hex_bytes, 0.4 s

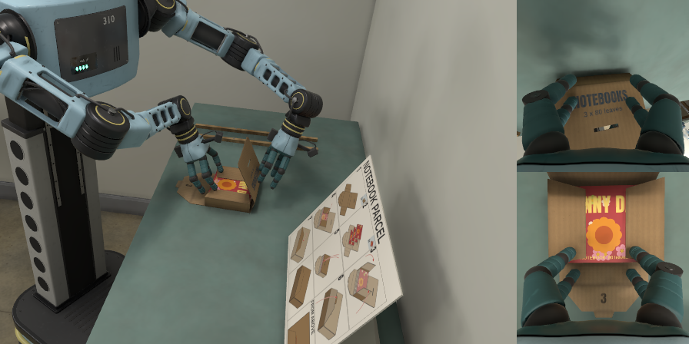R -61 765 1144, 47 88 -5, -13 1 -99, 72, tips 18 -44 131, 19 44 131, -19 44 131, -19 -44 131. L 93 728 1126, -36 91 -19, -5 -23 -97, 72, tips 19 44 131, 19 -44 131, -19 -47 131, -19 44 131. Base. Camera 801, 5 54 84, 100 -9 0

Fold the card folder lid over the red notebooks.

8008008008008008005DC80080080080080080080080080080080080076A7E69009BE5E27C15B380080080080080080080082F802800800800800800800
